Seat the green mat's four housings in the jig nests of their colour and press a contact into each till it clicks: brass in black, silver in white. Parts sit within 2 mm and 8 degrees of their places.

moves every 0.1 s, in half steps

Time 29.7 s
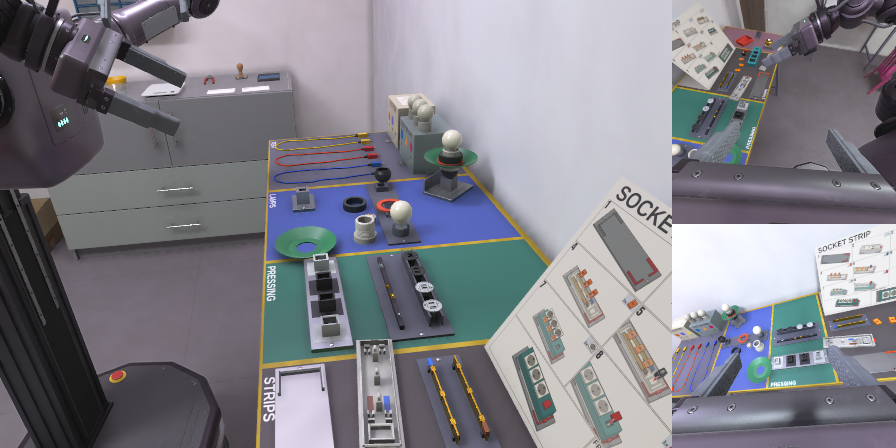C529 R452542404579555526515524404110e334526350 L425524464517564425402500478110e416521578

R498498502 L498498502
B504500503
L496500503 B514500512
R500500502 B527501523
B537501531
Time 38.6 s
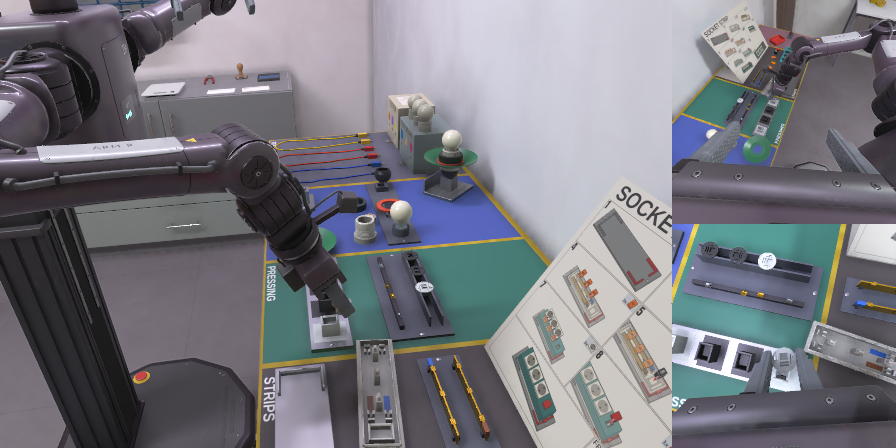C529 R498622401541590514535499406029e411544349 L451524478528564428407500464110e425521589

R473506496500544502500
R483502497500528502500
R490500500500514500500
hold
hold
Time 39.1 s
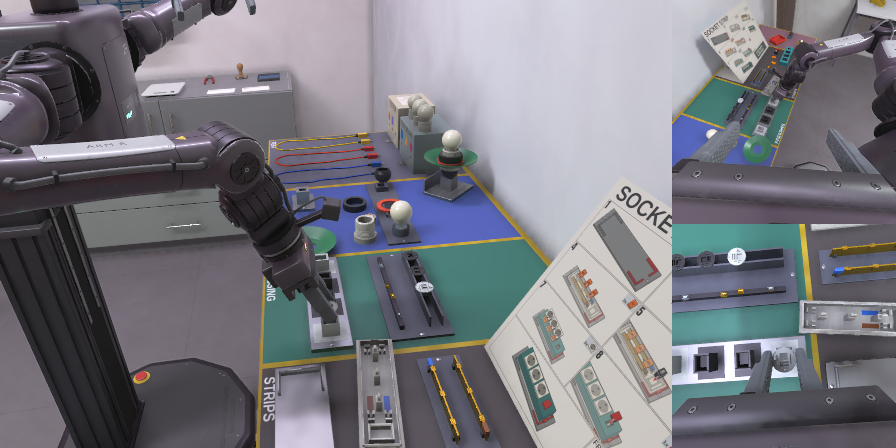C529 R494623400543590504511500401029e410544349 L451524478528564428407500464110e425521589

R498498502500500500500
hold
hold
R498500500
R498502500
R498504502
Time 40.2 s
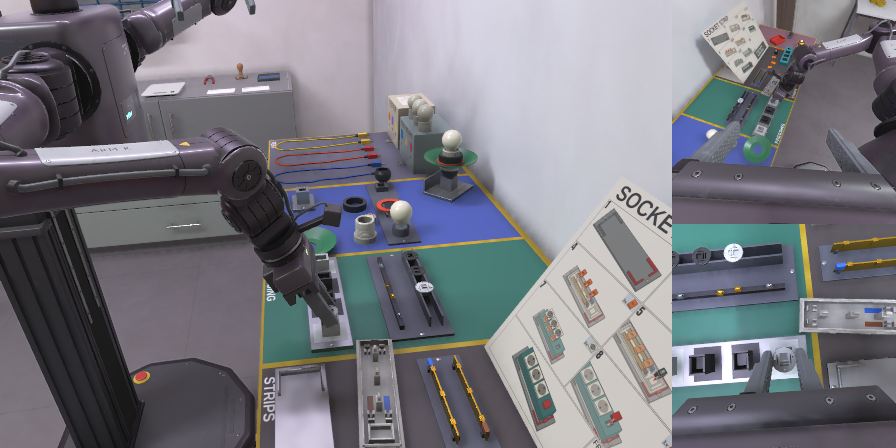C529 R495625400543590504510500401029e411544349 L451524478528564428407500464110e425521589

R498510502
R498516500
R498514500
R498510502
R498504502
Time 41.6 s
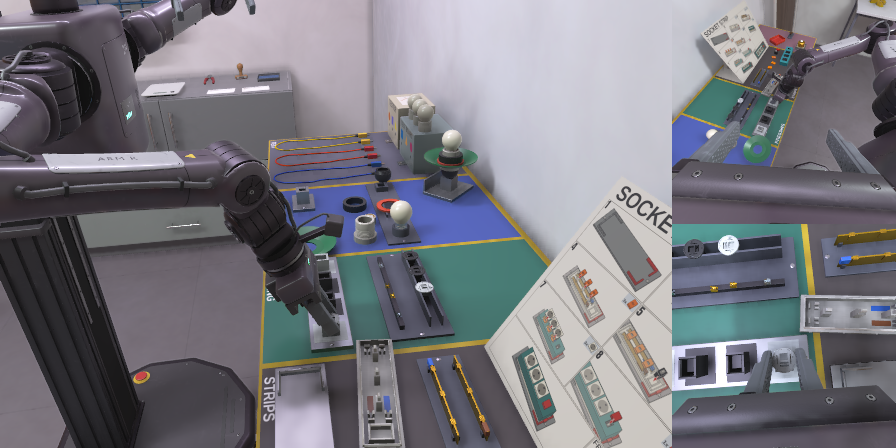C529 R495629400543590504510500401029e412544349 L451524478528564428407500464110e425521589

hold
hold
hold
hold
hold
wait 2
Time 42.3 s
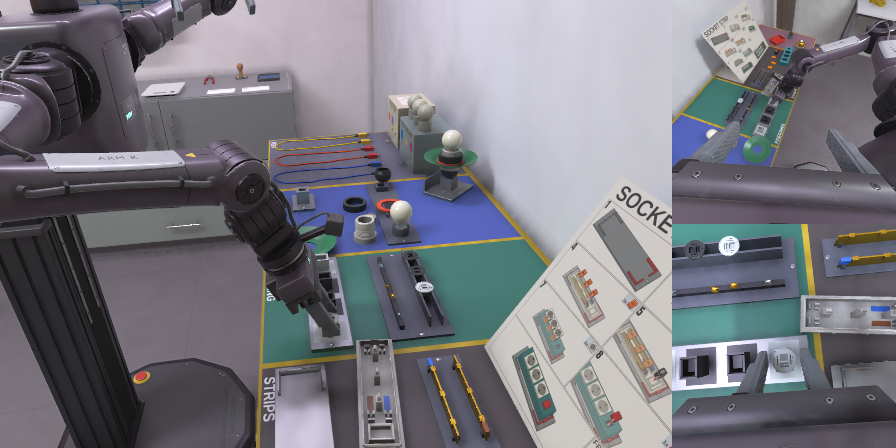C529 R495629400543590504510500401040e412544349 L451524478528564428407500464110e425521589

R498490500
R498478500
R500468502500506500500
R505466505500514500503
R514478512500530500500
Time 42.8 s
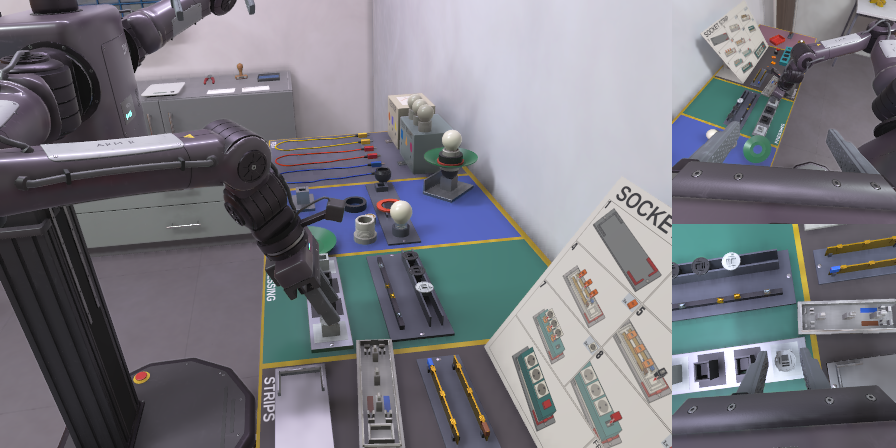C529 R496622400543590501502500400040e413544349 L451524478528564428407500464110e425521589

R527490516498546500500e579496524 Le500502500
R540496520498556500500e606494542
R550496525500562500500e616494557
R558500534500564500500e625486578 Le500500500
R569498538500566500500e627470600
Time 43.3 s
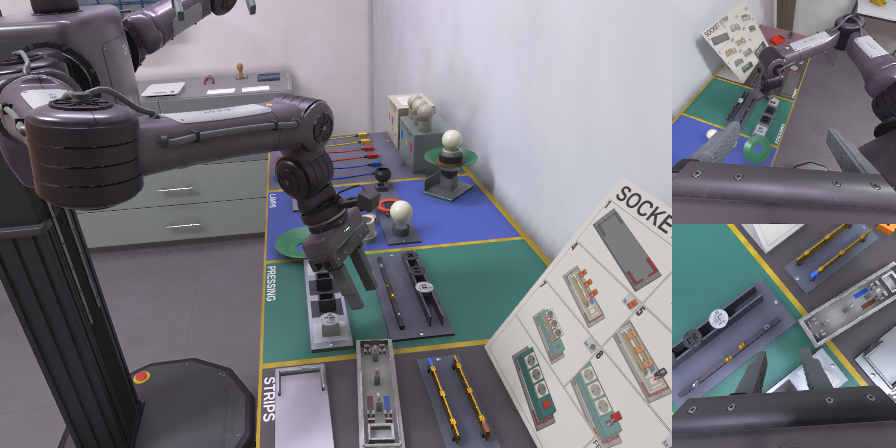C529 R510622407536591478448500414043e440542362 L451524478528564428407500464110e425521589

R573498541500566500500e615462616
R573498541500564500500e601456632
R567500538498564498500e582464639
R558500534500564498500e564480638
R544504526500562498500e544494629
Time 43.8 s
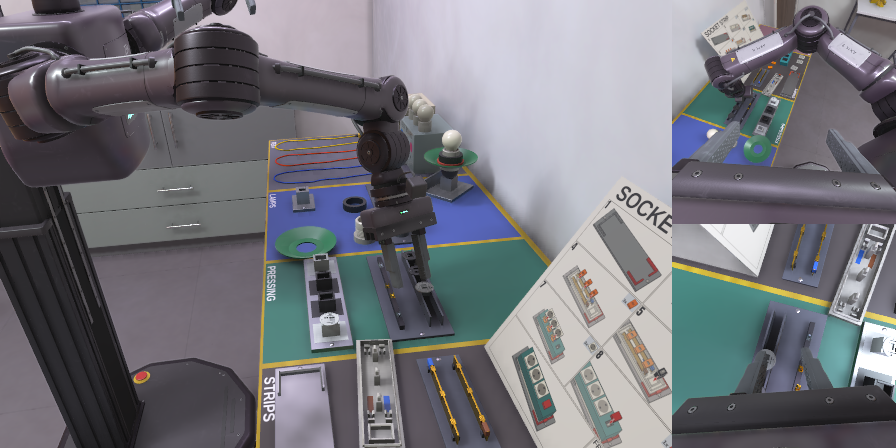C529 R527623417518591462410499456043e465532397 L451524478528564428407500464110e425521589

R533506519500558498500e531506623
R522504513500542498500e519514596
R513500508502526498500
R503500504502512500500
hold
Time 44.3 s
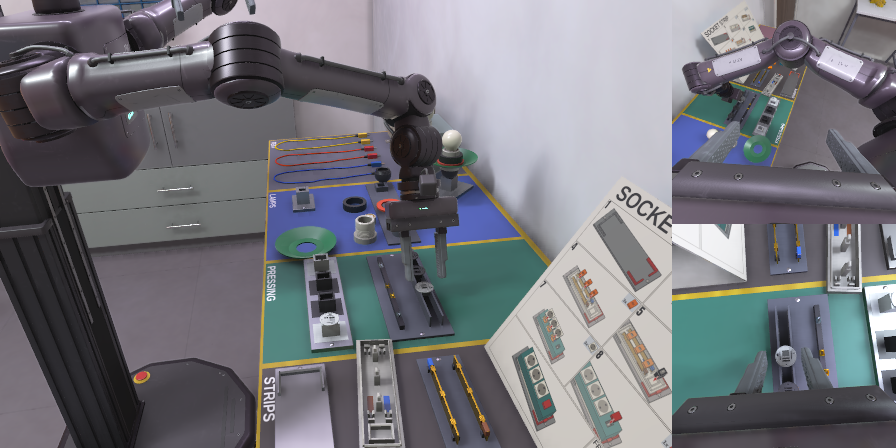C529 R534624420504591458401500490043e470534417 L451524478528564428407500464110e425521589

R496498499500500500500
R498498498
hold
hold
R496508499
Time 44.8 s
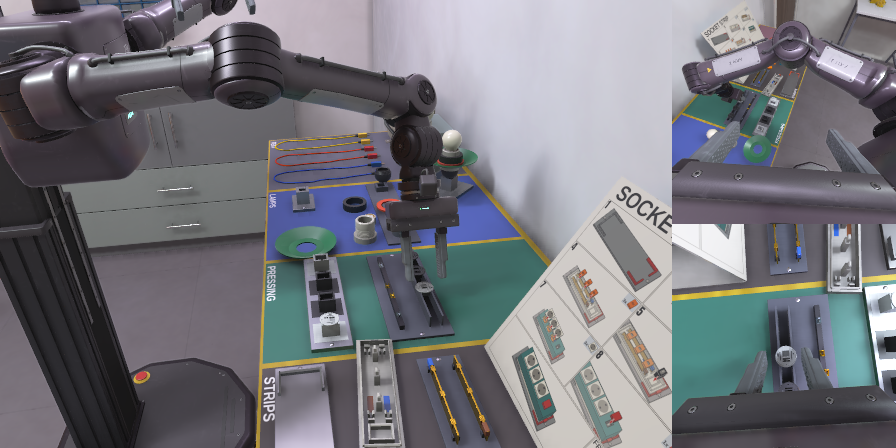C529 R534624420505591458401500490043e470535417 L451524478528564428407500464110e425521589

R495516497
R497520496
R497520496
R496518499
R496510499
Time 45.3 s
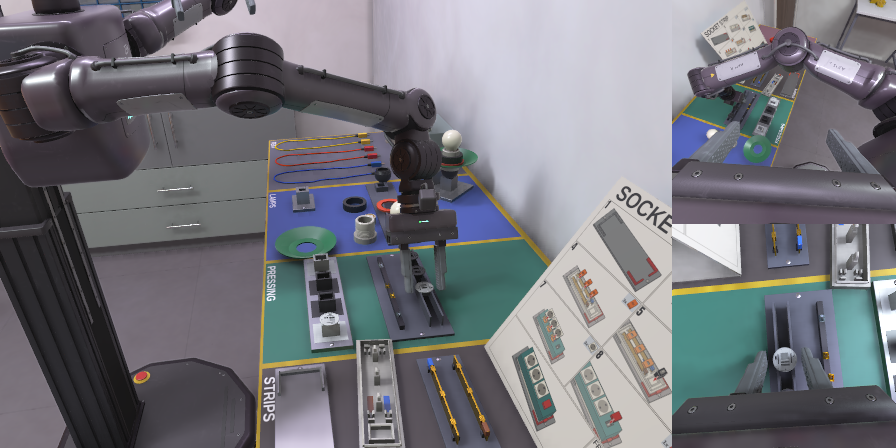C529 R534630420504591458401500490043e470538418 L451524478528564428407500464110e425521589

R498502500
hold
hold
R496498499500500500483
hold
hold
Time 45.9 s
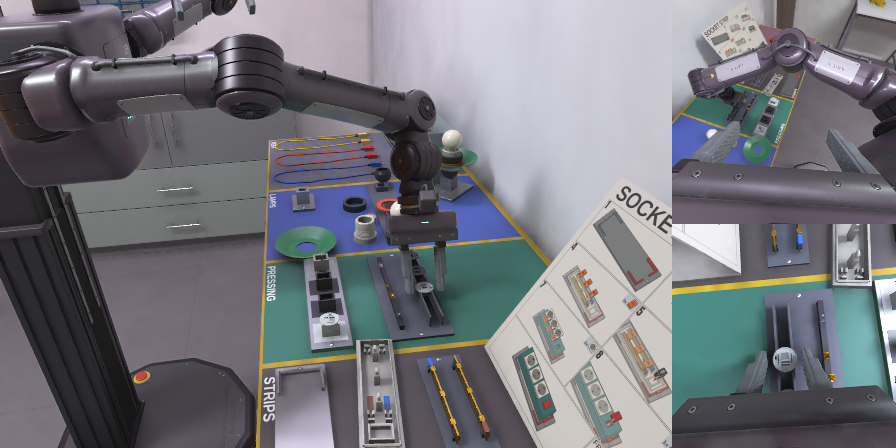C529 R534630420504591458401500490042e470538418 L451524478528564428407500464110e425521589

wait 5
R496500499
hold
hold
R498490498
R496478499
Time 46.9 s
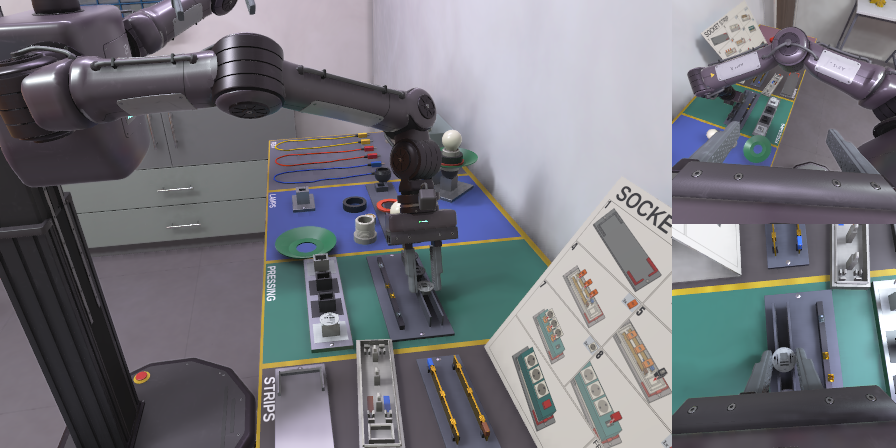C529 R534629420504591458401500490029e470538418 L451524478528564428407500464110e425521589

R494464501500496500500
R490456502500488500500
R481466507500472500500
R470482515500456500500
R457492523500444500500e482460446
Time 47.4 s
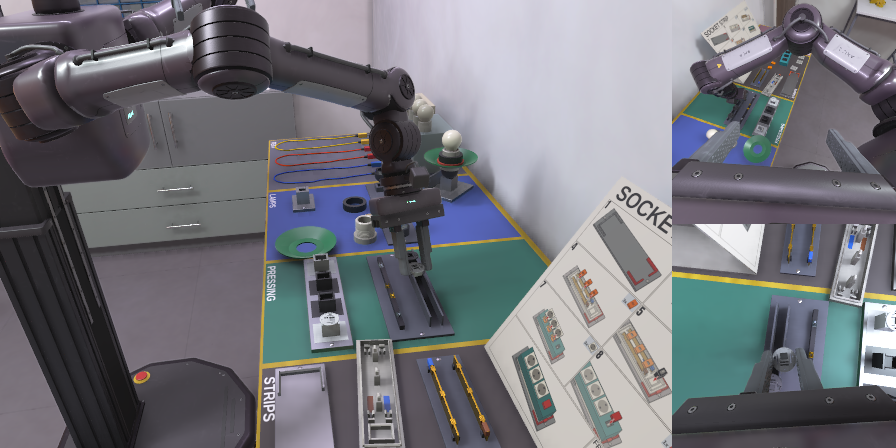C529 R529621422515591460407500464029e468529408 L451524478528564428407500464110e425521589

R444498531500438500500
R427500540500436500500
R416500545500436500500
R411500550500436500500
R409500550500436502500e479484467
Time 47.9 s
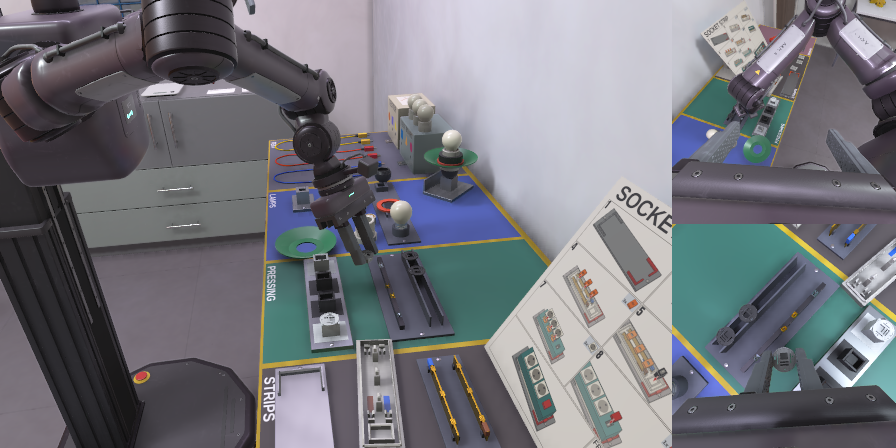C529 R510621433535590474441500420029e461521393 L451524478528564428407500464110e425521589

R416504545500436502500e479488467
R427506540500436502500e481516454
R442508533500438502500e479538441
R455510525500442500500e475540441
R470506517500456500500
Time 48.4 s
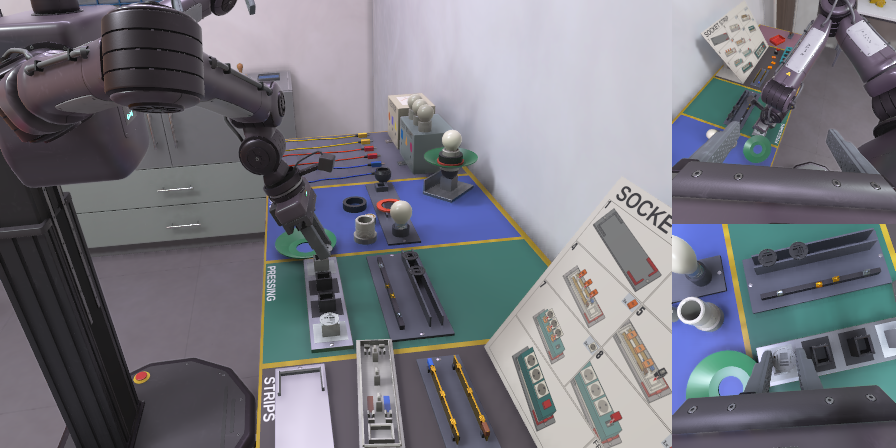C529 R491623443543590500501499400029e454525380 L451524478528564428407500464110e425521589

R481502511500470500500
hold
R496500503500496500500
hold
hold
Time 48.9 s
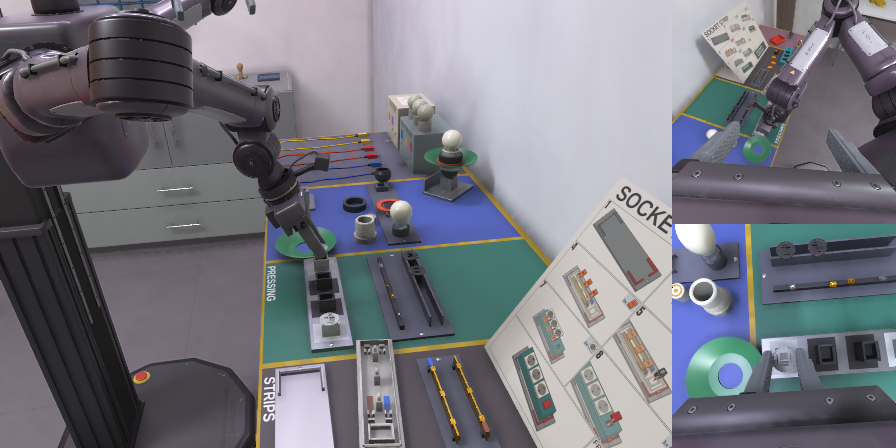C529 R490623445542590504511499401029e452526376 L451524478528564428407500464110e425521589

R498500500500502502500
R498502500501502504500
R498506500
R498510500
R498514500
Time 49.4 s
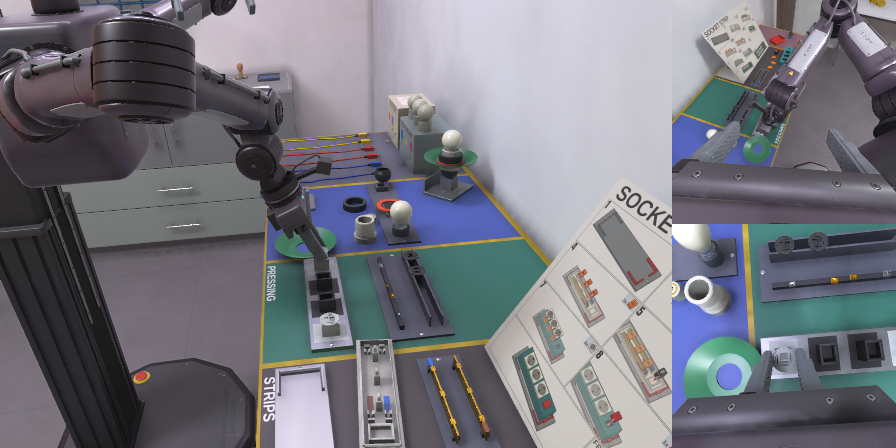C529 R490626445541591504510500401029e453527377 L451524478528564428407500464110e425521589

R498518500
R498516500
R498512500e501516496
hold
R498502498
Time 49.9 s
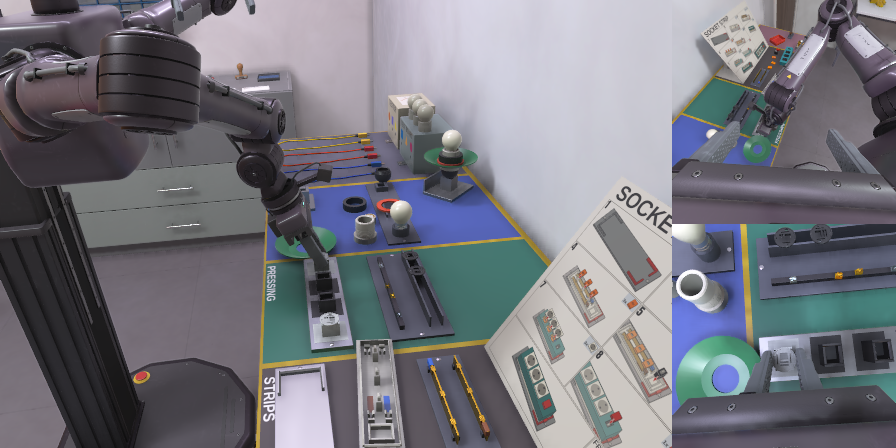C529 R490628445541591504510500401029e453530377 L451524478528564428407500464110e425521589

hold
hold
R498498500
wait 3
R498498500500500500511
hold
hold
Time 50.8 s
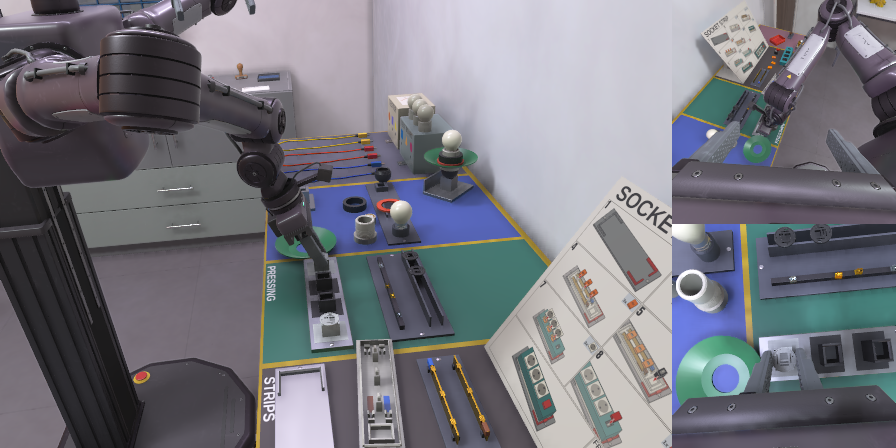C529 R490628445541591504510500401029e453530377 L451524478528564428407500464110e425521589

hold
hold
hold
hold
hold
R498492500
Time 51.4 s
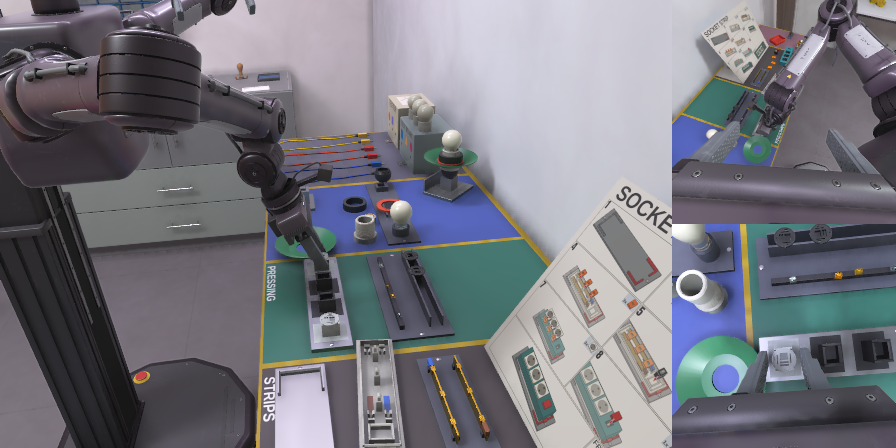C529 R490628445541591504510500401040e453530377 L451524478528564428407500464110e425521589

R498482498
R500472500500504500500
R504468499500514500503
R516476500500530500500
R528490500500546500500
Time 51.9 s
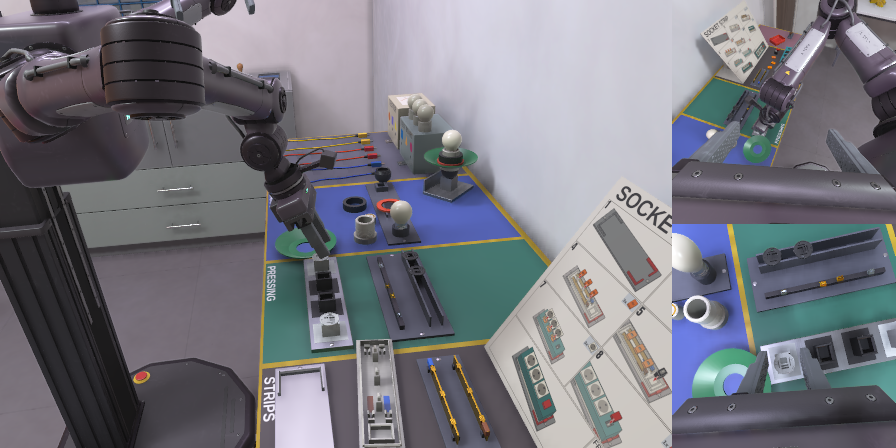C529 R493622444541591497493500400043e454527379 L451524478528564428407500464110e425521589

R541498502500558498500
R551500500498562498500e542496576
R563498500498564500500e537488583
R573498499500566500500e532488588
R579498498500564498500e526492593
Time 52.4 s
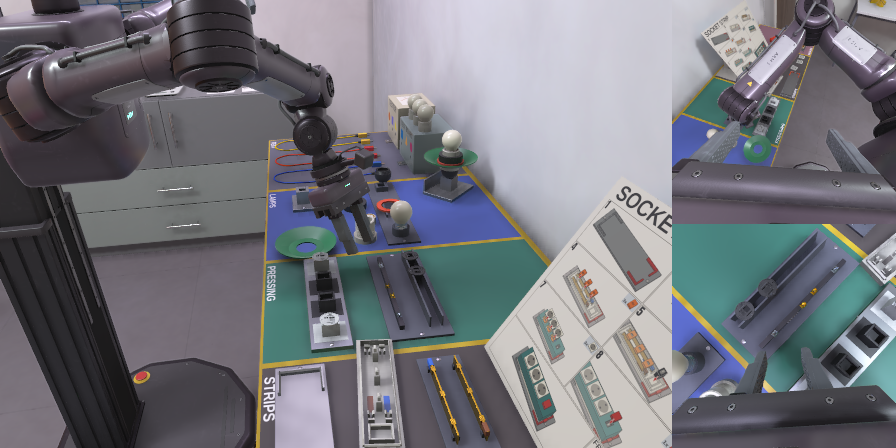C529 R510622444532591474437499422043e465525400 L451524478528564428407500464110e425521589

R581498498498564498500e523504596
R573500499500564498500e519514600
R561504499500564498500e513524599
R548504499500560498500e509536600
R536504498500556498500e501538599
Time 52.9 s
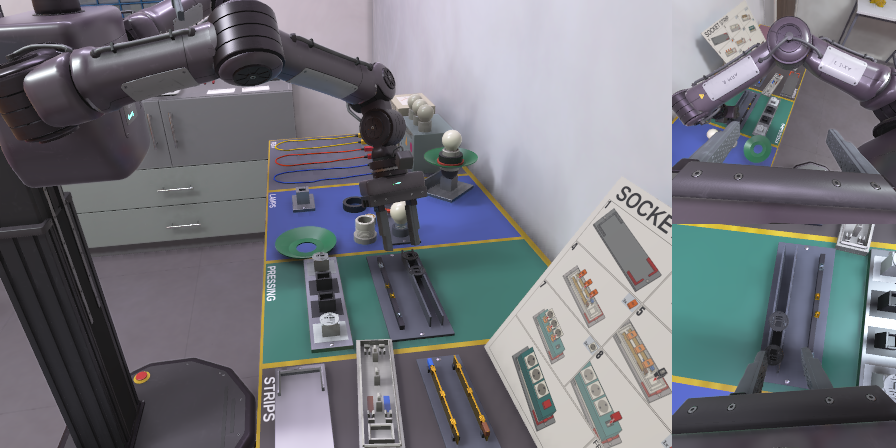C529 R528624445511591459404499472043e469529426 L451524478528564428407500464110e425521589

R524502498500542498500e496536582
R514498500500526498500e495534559
R504498497500514498500
hold
hold
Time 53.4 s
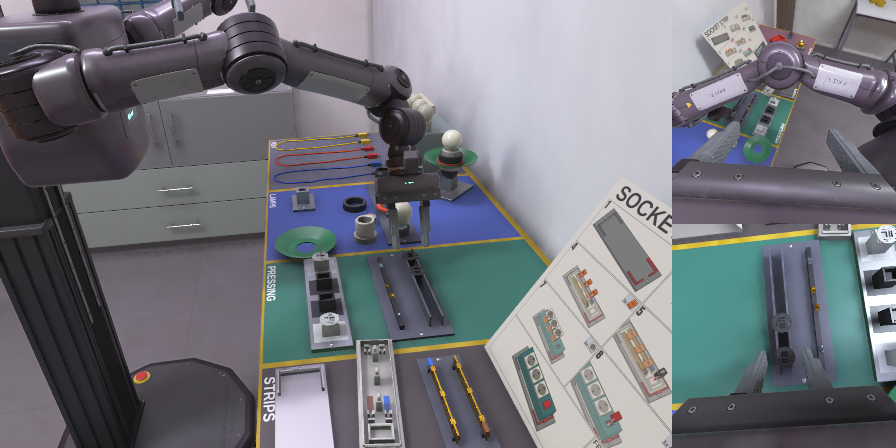C529 R531624445504591458400500491043e468534438 L451524478528564428407500464110e425521589

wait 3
R497500496
hold
hold
R495498497
hold
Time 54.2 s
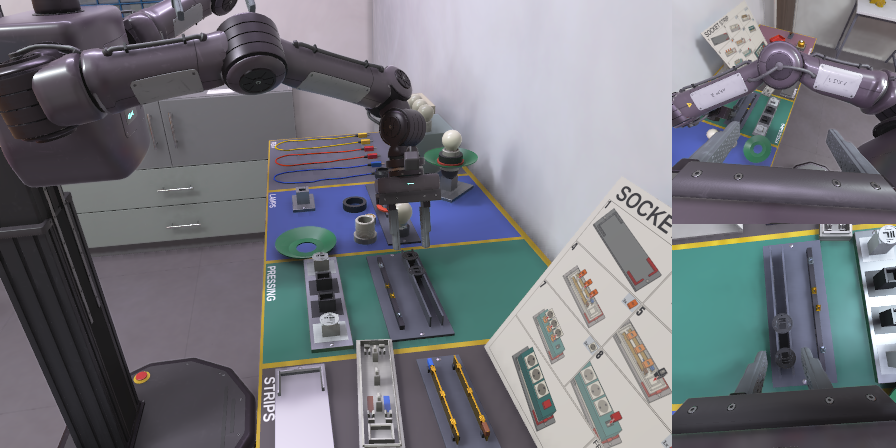C529 R531624444504591458400500490043e468534438 L451524478528564428407500464110e425521589

R496502499
R496512499
R495520497
R495522497
R496518499
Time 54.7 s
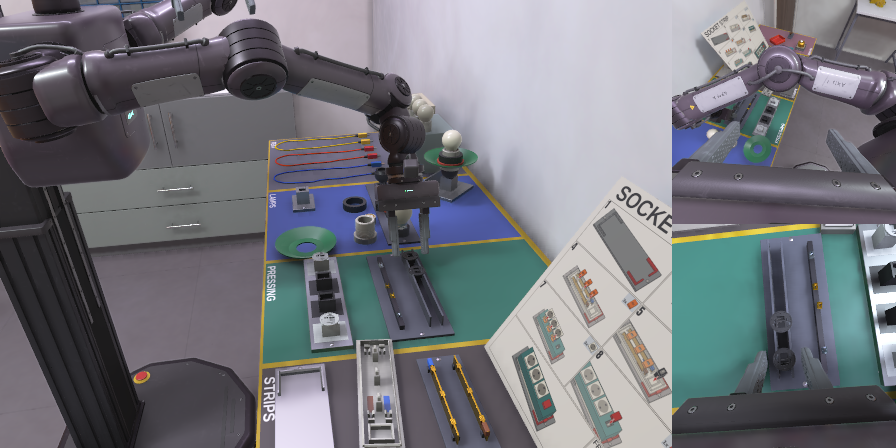C529 R531628444504591458400500490043e468537439 L451524478528564428407500464110e425521589

R496514499
R497508496
hold
hold
R496498499500500500483
hold
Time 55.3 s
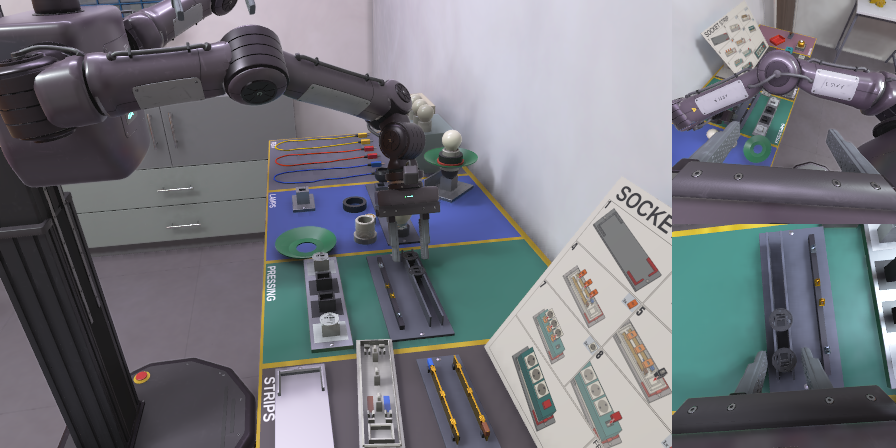C529 R531630444504591458400500490043e468539439 L451524478528564428407500464110e425521589

hold
hold
hold
hold
hold
hold
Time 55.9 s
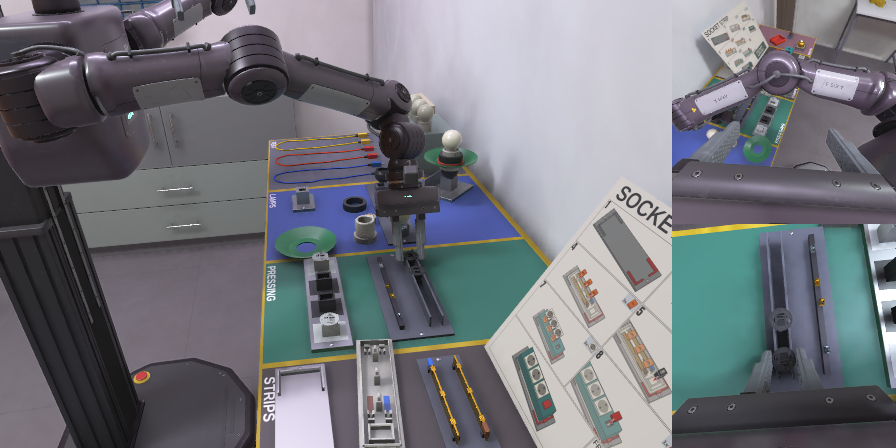C529 R531630444504590458400500490029e468539439 L451524478528564428407500464110e425521589

R495488497
R495478497
R493464497500496500500
R489458496500488500500
R482466491500472500500
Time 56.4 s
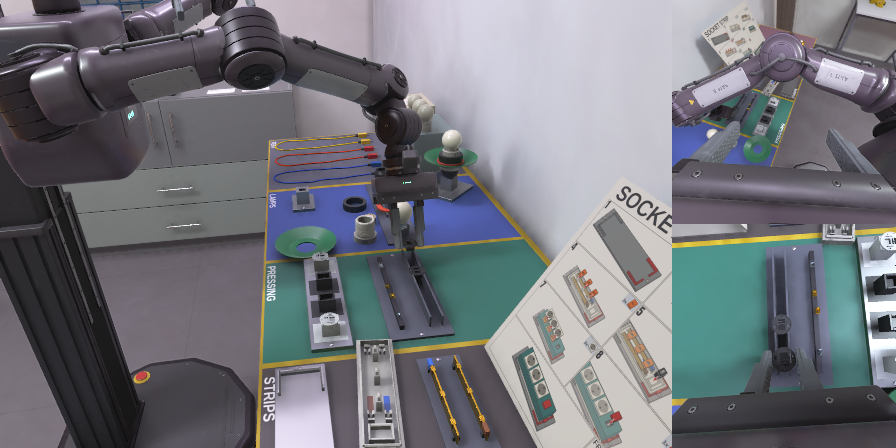C529 R530622444508590458402500483029e468532435 L451524478528564428407500464110e425521589

R474482488500454500500
R461492484500444500500
R450496479500438502500e483446418
R436500476500436502500
R423500471502436500500e473476393
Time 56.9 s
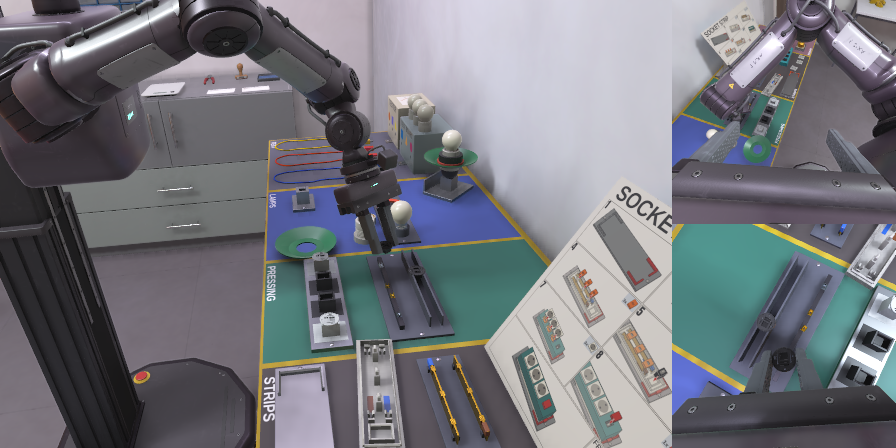C529 R519621439527590467422500437029e465516413 L451524478528564428407500464110e425521589

R416500468502436500500e468506371
R416502468500436502500e462528370
R423504473500436502500e451538376
R434506478500436500500e442552384
R447508484500438500500e433566391
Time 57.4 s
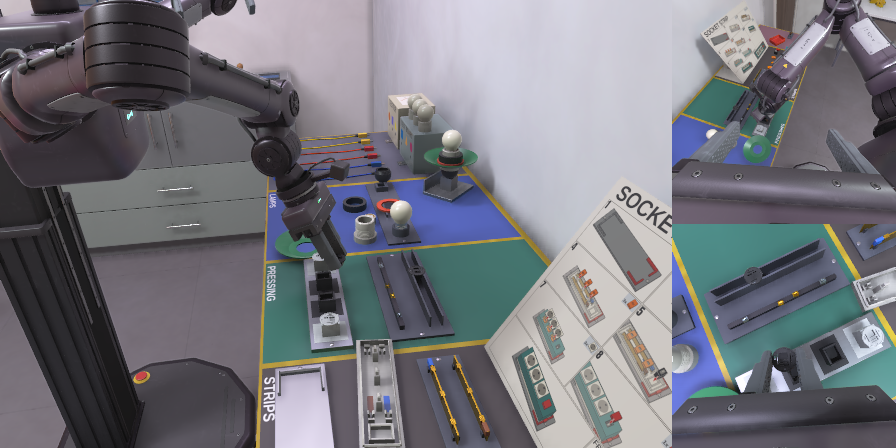C529 R496622431542590492480500402029e452523377 L451524478528564428407500464110e425521589

R460508488500442500500e429562410
R472506490498454500500e442538440
R483504495500470500500e460522466
R492502499500486500500e481518483
Re495508495
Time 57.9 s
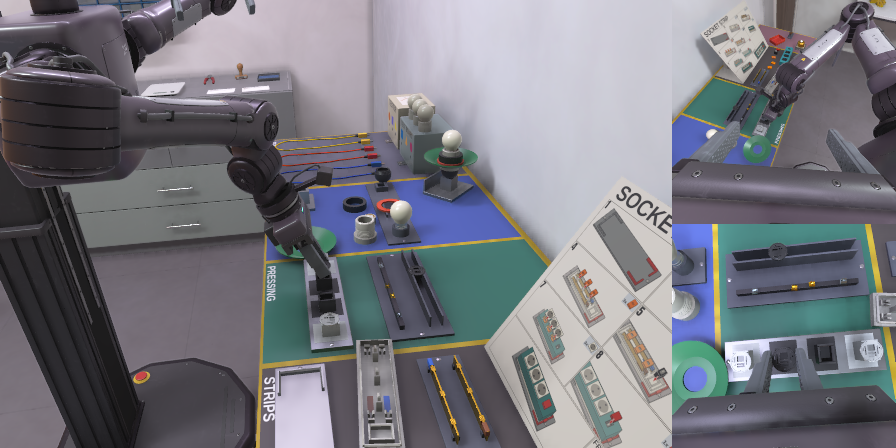C529 R491623429543590504510500401029e438534361 L451524478528564428407500464110e425521589

hold
R498498500500500500500
hold
R496498501
R496500503500500502500
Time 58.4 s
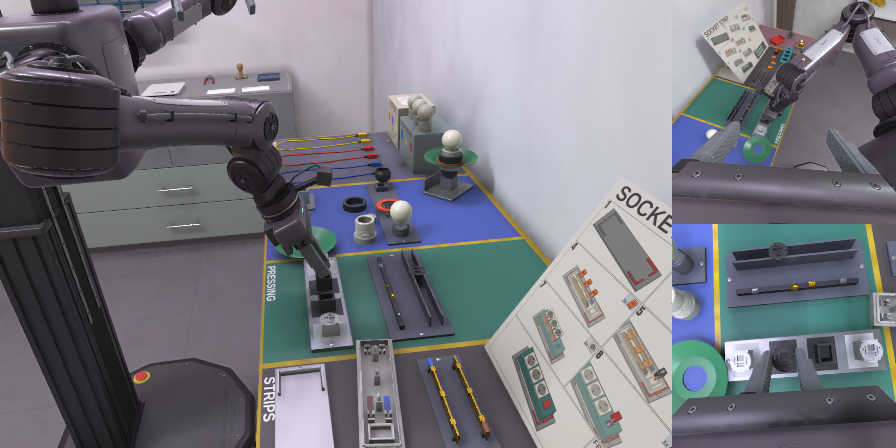C529 R491623429542590504510500401029e438534361 L451524478528564428407500464110e425521589

hold
R498500502498500502500
R498500502498502502500
R498502502
R498504500
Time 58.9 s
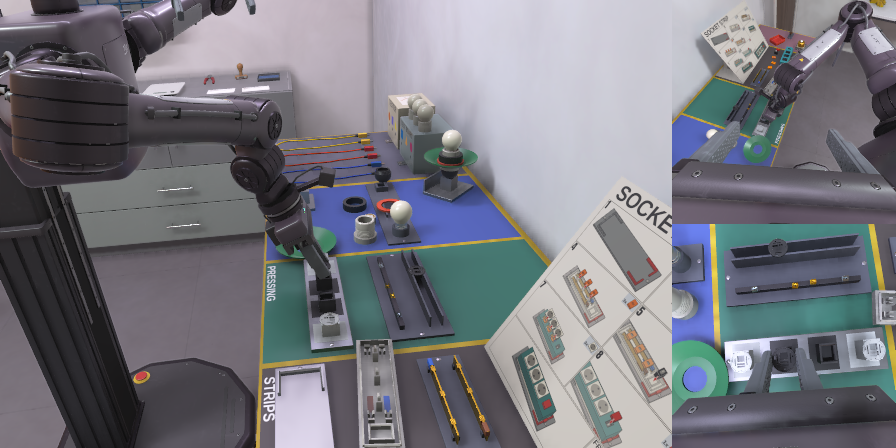C529 R491624430541591504509500400029e439534362 L451524478528564428407500464110e425521589

R498506500
R498508500
R498512500
R496516501
R496514501
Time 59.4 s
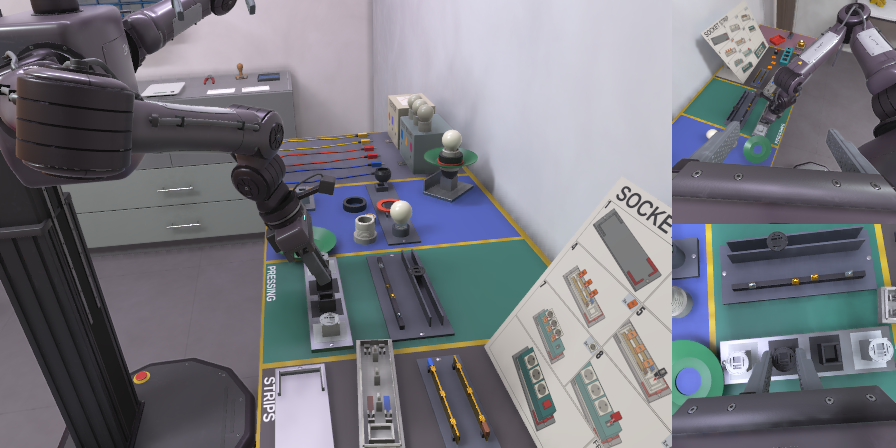C529 R491627430541591504509500400029e440535362 L451524478528564428407500464110e425521589

R498510500
R498506500
hold
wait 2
R498498500
hold
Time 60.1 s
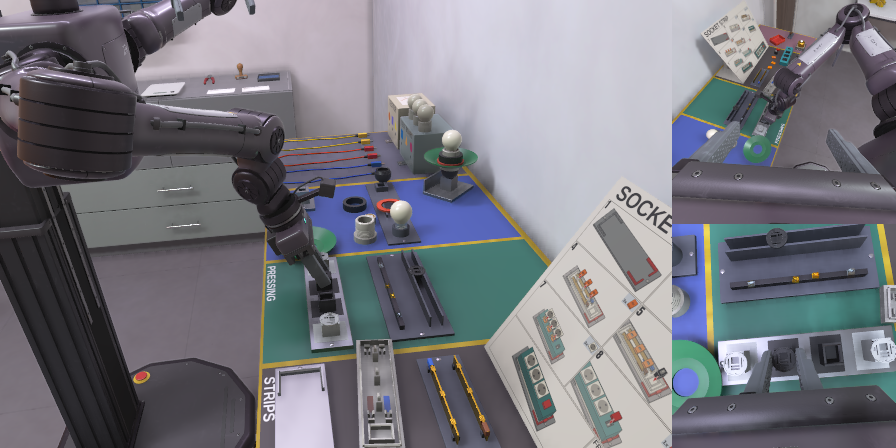C529 R491628430541591504510500400029e440535362 L451524478528564428407500464110e425521589

hold
hold
R498498500500500500511
hold
hold
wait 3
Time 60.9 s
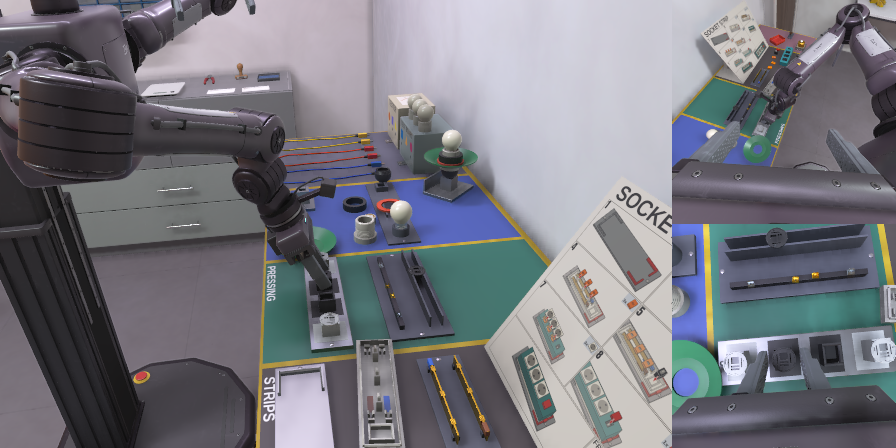C529 R491628430541591504510500400040e440535362 L451524478528564428407500464110e425521589

hold
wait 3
R499500504
hold
hold
hold
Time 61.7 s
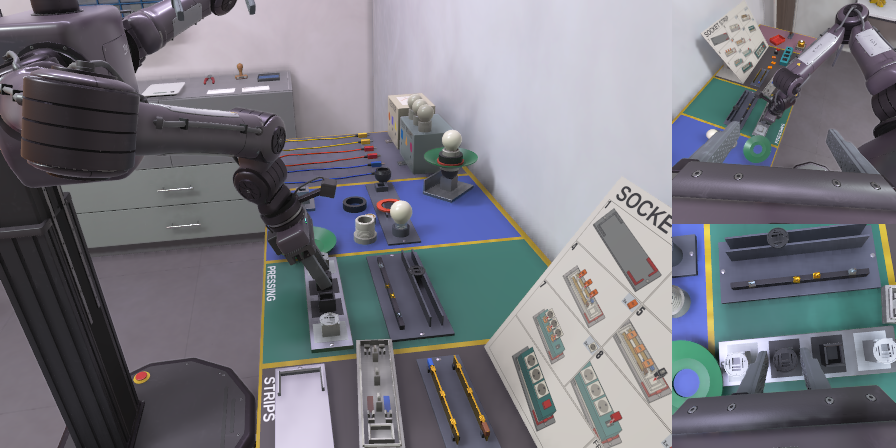C529 R492629430541591504509500400040e441535363 L451524478528564428407500464110e425521589

R498488500
R496480501500498500500
R500472500500494500500
R506466501500486500503
R515476504500470500500
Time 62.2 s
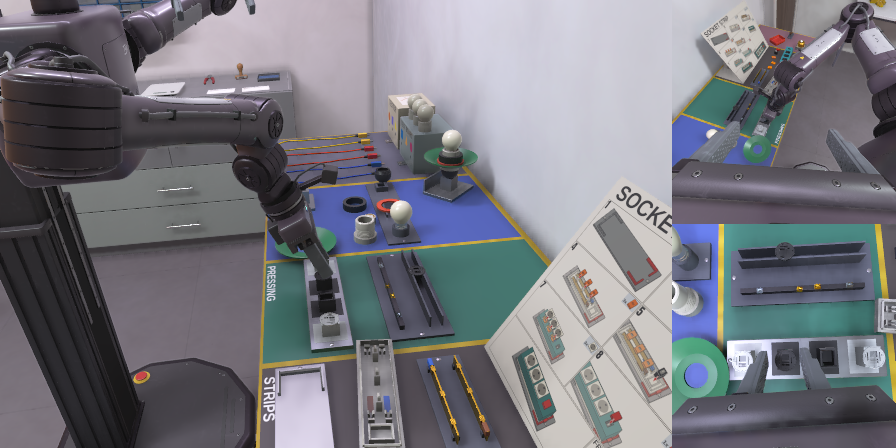C529 R493622430540591507518500402040e438534361 L451524478528564428407500464110e425521589

R527490504500454500500
R541496504502442500500
R552498506502436500500
R562498507500436498500e523488517
R572498509500436498500
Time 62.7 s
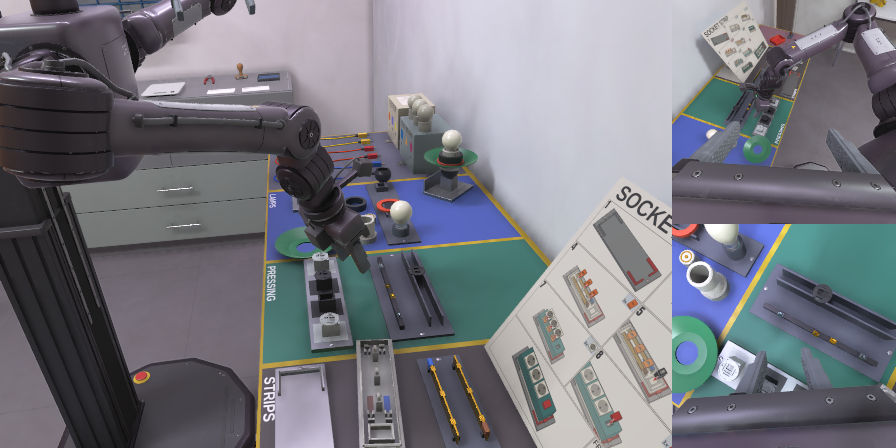C529 R507622432530591528568500427043e436534360 L451524478528564428407500464110e425521589

R578498510502436498500
R578500508502436500500
R570500507500434500500
R560502507500436498500
R545504505502438498500e560504574
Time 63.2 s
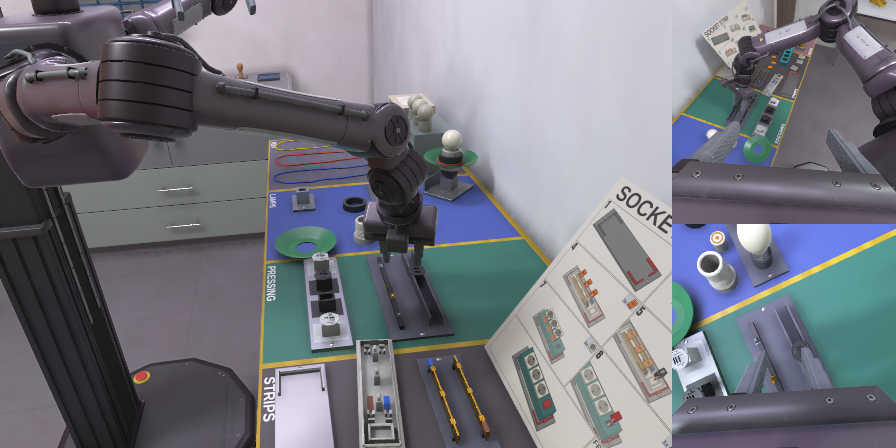C529 R527623434507591541598501481043e453531376 L451524478528564428407500464110e425521589

R533504503502442498500
R523502503500456498500
R512500502500474498500
R504498501500488500500
hold
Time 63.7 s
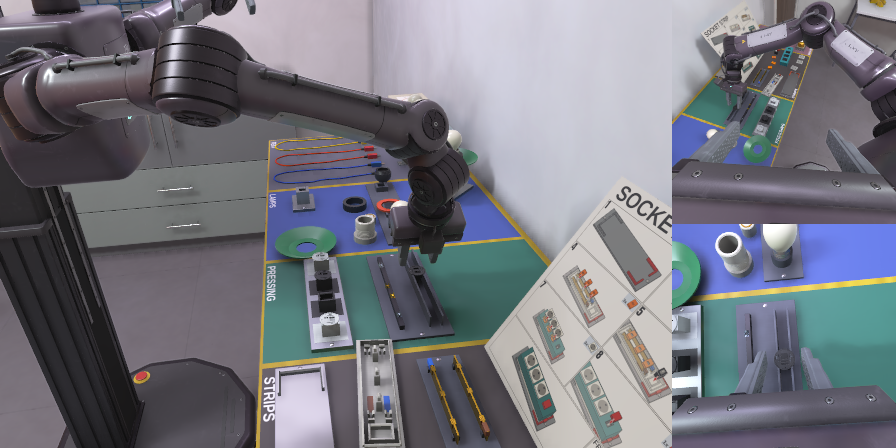C529 R532624434495590542599500511043e462532390 L451524478528564428407500464110e425521589

hold
hold
R498508498
R498518498
R498524500
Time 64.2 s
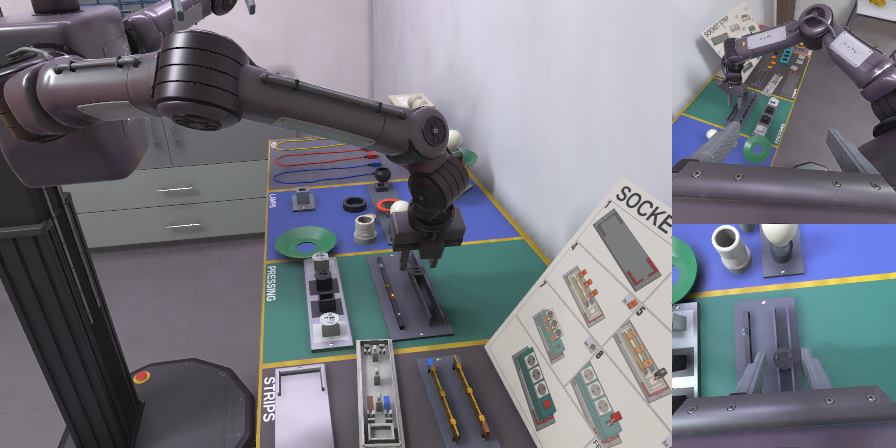C529 R532626434495591542599500510043e462533390 L451524478528564428407500464110e425521589

R496524501
R496518501
R496512499
R498504500
hold
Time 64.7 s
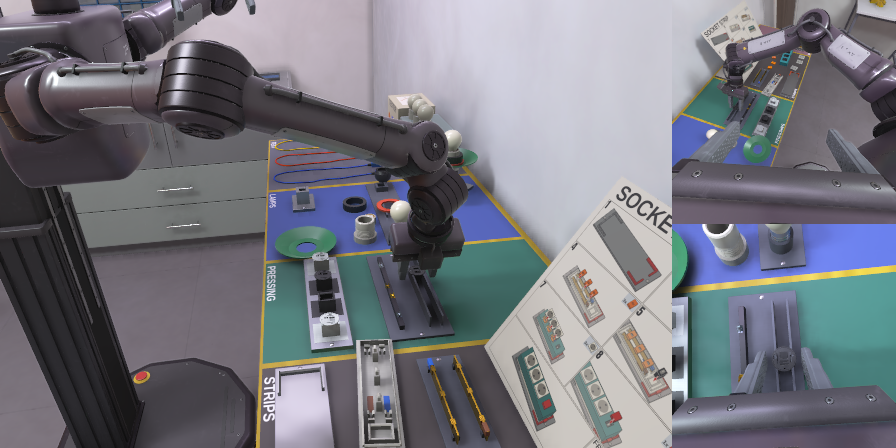C529 R532631434495591542599500510043e463536391 L451524478528564428407500464110e425521589

hold
R496498501500500500483
hold
hold
hold
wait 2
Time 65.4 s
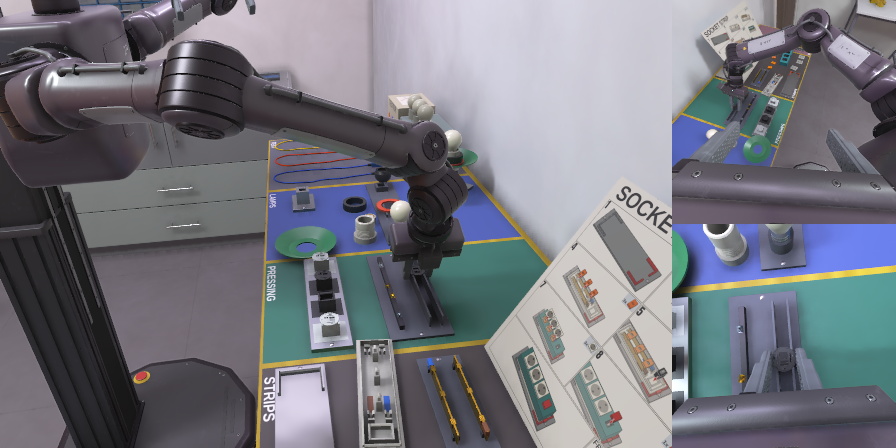C529 R532631434495590542599500510029e463536391 L451524478528564428407500464110e425521589

hold
hold
R498488500
R498476500
R496462501500504498500
R490456498500510500500
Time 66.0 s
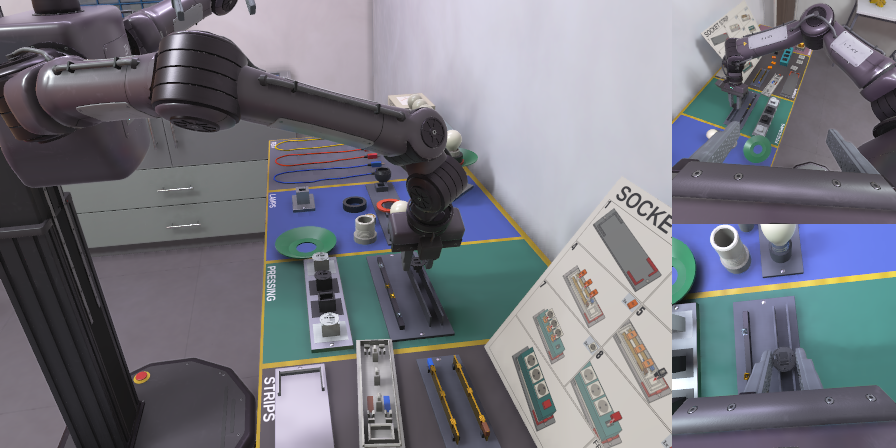C529 R532625434497590542600500508029e462533389 L451524478528564428407500464110e425521589

R483464493500528500500
R474480488500546500500
R461492482500556500500
R450496477500560500500
R437496473500564500500
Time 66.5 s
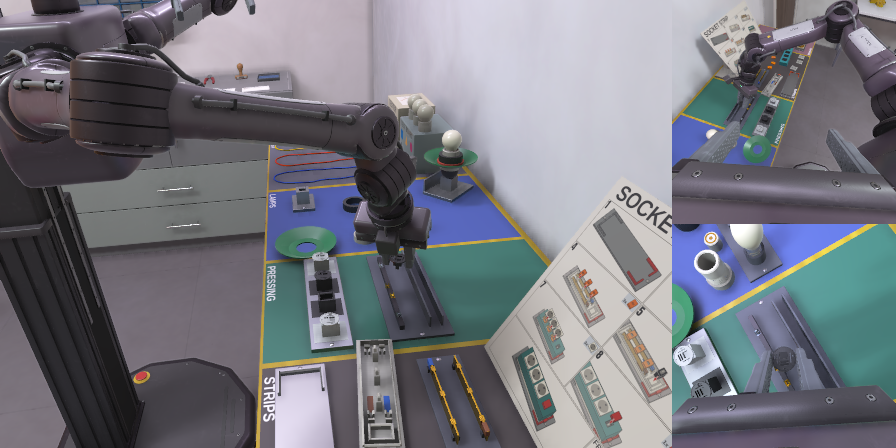C529 R522621429517591539592500461029e448533370 L451524478528564428407500464110e425521589

R428496469502564500500
R420500466502564500500
R416502464500564502500
R424502467500564502500
R437506473500564500500
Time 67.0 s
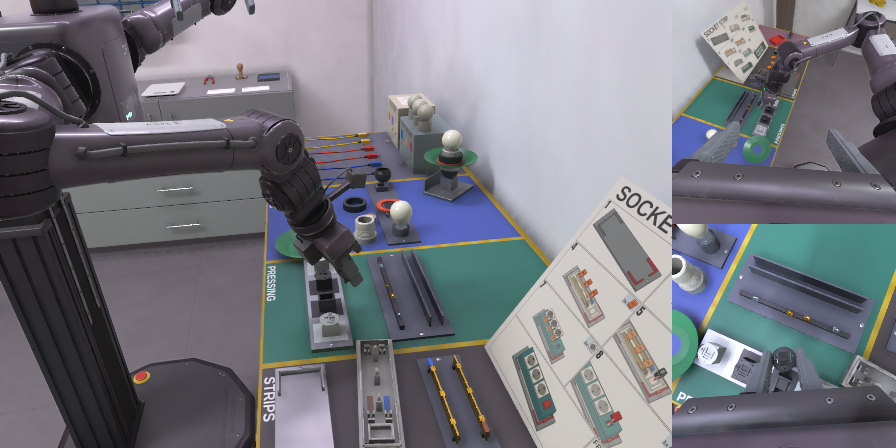C529 R501621419537590523551501414029e425540353 L451524478528564428407500464110e425521589

R448510480500562502500
R459508484500558502500
R474506488498546500500
R483504493498530500500
R490500498500514500500
